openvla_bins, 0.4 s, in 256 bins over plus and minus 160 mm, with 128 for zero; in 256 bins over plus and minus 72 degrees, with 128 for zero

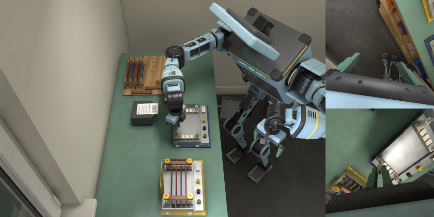R 69 90 1672, 7 64 76, 53 -67 52, 14. L 452 160 1461, 7 64 76, -64 -55 53, 110. Base. Camera 1445, -7 -65 -76

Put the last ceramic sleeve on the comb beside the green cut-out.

128 132 133 128 128 128 0 128 128 128 128 128 128 255 128 128 128
